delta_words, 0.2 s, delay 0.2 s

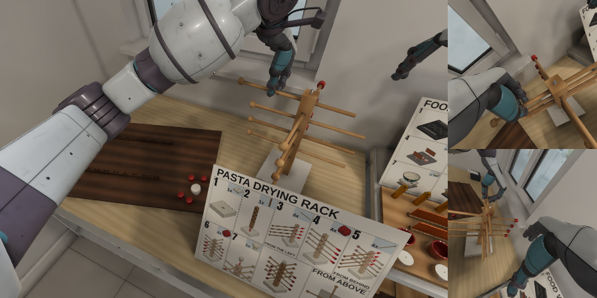R 446 263 415, 0 100 0, -37 0 93, 119, tips 21 -14 152, 30 130 153, 6 130 155. L 137 337 533, -11 98 -18, -48 -21 -85, 5, tips 21 -46 153, 33 -71 154, 9 -71 154. Base. Head 17 48. Camera 685, 0 74 67, 100 0 0

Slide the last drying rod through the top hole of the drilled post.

R right 0 tipaway 0 close 1t500500500i500500500m500500500 L right 38 up 1 near 23 tipaway 0 close 5t500499500i500501500m500501499 B500500500
